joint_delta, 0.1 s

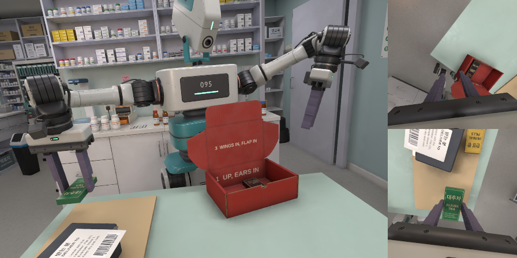R joints 104 84 -96 102 -83 104 35, 355 -464 984, -14 3 -99, -27 -96 1, 54. L joints 130 50 -121 100 -53 84 74, 425 228 1062, -11 -20 -97, 56 -82 11, 46. Torso joints 364. Base. Camera 938 -318 1242, -92 29 -24, 32 94 -9

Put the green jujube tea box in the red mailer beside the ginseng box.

R490440513529524490571497 B500500500
